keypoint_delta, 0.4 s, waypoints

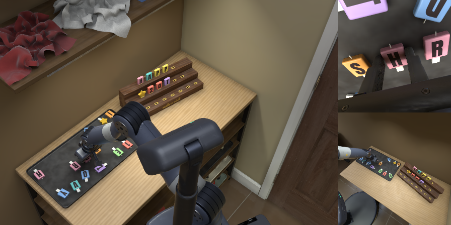R -312 1441 1016, -25 94 23, -66 1 -75, 34. Base. Camera 1461, 3 74 67, 100 -4 0

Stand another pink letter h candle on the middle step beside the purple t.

R500499500496501494505500504
